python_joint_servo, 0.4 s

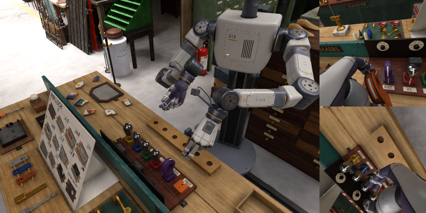R joints 34 28 -37 128 0 -103 -139, 572 -206 188, 99 -14 1, -1 -17 -99, 24, tips 15 27 124, 24 66 125, 7 67 125, -10 40 66, -21 39 59. L joints 77 16 -71 70 52 -63 70, 721 -14 152, 2 -42 -91, -99 -12 3, 67, tips 14 -6 124, 24 -88 125, 6 -88 125, -10 -42 56, -22 -42 51. Torso joints 707. Base. Camera 1260 206 794, -67 -42 -61, -49 87 -6
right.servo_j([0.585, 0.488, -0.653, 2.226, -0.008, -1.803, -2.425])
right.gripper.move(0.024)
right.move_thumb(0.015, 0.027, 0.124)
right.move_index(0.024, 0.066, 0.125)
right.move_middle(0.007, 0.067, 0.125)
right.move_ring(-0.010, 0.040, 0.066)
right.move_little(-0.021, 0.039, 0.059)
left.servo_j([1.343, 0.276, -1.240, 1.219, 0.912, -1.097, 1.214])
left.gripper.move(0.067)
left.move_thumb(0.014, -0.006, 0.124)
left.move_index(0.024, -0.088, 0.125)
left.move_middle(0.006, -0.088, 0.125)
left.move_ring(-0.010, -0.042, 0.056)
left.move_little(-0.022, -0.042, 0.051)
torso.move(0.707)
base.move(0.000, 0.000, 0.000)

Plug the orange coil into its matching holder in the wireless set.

right.servo_j([0.545, 0.638, -0.496, 2.182, 0.146, -1.655, -2.481])
right.gripper.move(0.025)
right.move_index(0.024, 0.067, 0.125)
right.move_middle(0.006, 0.067, 0.125)
right.move_ring(-0.010, 0.040, 0.065)
left.servo_j([1.312, 0.249, -1.296, 0.962, 0.936, -0.560, 0.649])
left.gripper.move(0.052)
left.move_thumb(0.016, -0.022, 0.124)
left.move_index(0.024, -0.080, 0.125)
left.move_middle(0.006, -0.080, 0.124)
left.move_ring(-0.011, -0.043, 0.056)
